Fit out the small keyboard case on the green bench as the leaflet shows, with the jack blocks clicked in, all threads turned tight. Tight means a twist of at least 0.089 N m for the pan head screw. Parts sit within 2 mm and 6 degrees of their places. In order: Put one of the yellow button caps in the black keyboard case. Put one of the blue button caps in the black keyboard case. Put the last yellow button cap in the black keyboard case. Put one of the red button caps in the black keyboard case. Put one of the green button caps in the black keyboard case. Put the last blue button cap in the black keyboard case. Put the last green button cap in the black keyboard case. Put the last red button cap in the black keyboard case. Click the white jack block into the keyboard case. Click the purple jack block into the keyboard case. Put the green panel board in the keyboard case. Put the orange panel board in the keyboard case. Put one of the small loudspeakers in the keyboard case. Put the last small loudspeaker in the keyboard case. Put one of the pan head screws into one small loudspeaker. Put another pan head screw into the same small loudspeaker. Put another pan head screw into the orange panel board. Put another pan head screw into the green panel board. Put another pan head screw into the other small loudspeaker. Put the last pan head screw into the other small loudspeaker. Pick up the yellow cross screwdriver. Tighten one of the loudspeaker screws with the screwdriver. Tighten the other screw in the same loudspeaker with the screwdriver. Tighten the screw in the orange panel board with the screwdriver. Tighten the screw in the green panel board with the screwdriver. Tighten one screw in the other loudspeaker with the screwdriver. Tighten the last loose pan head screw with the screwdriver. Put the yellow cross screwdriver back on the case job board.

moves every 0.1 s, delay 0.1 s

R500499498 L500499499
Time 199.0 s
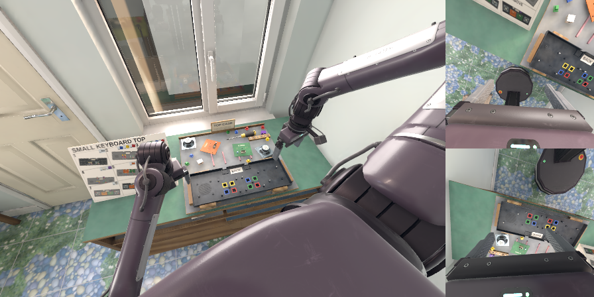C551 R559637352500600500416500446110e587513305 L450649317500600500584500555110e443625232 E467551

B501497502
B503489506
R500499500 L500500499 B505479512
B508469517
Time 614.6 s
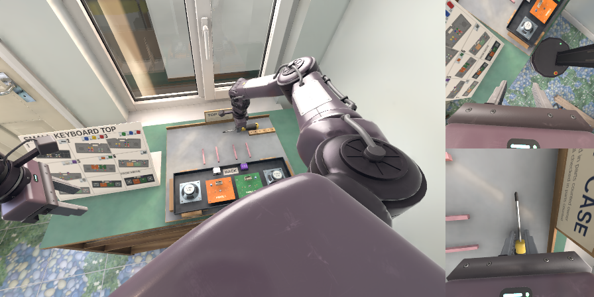C555 R517679405502599513479488597018e547565343 L411604281514598511563499423054e377537205 E461555

R500464499
R499459499
R499460498500500500540
R500464498500500500540
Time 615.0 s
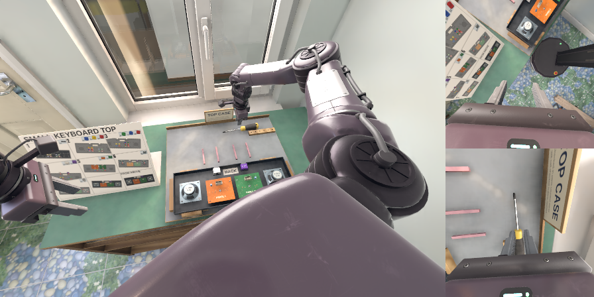C555 R517663405502599513479488597018e554556343 L411604281514598511563499423054e377537205 E461555

R501470499500500500540
R500476499500500500540
R500482498500500500540
R500487498500500500540
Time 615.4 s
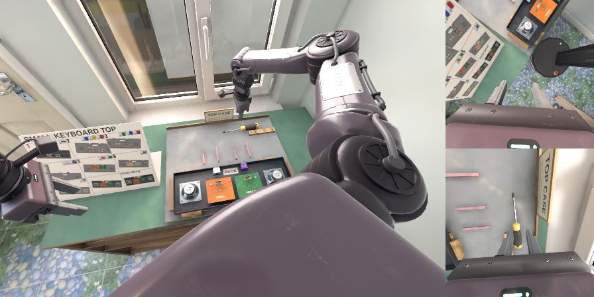C555 R517653405502599513479487597041e558552342 L411604281514598511563499423054e377537205 E461555

R500492499500501500529
hold
R500499498
hold
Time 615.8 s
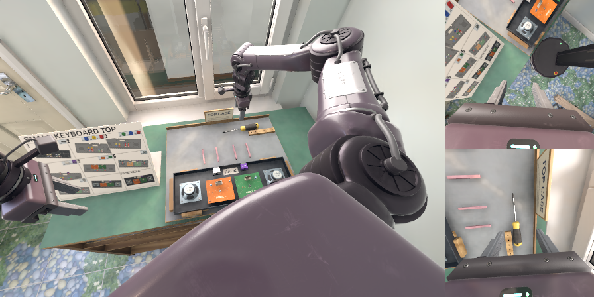C555 R517651405502599513480487597070e558551342 L411604281514598511563499423054e377537205 E461555

hold
hold
hold
hold
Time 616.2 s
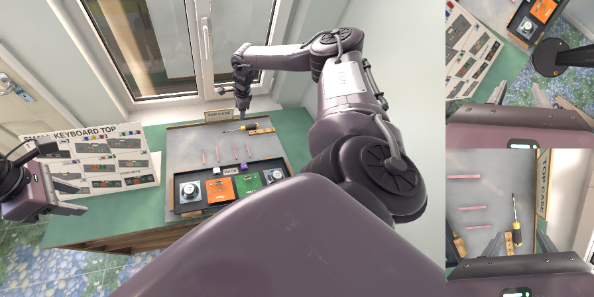C555 R517651405502599513480488597070e558551342 L411604281514598511563499423054e377537205 E461555

hold
hold
hold
hold
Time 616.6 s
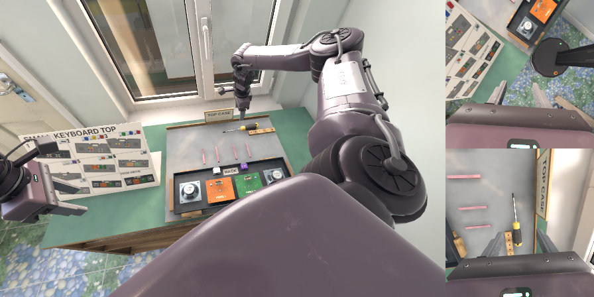C555 R517651405502599513480488597070e558551342 L411604281514598511563499423054e377537205 E461555

done
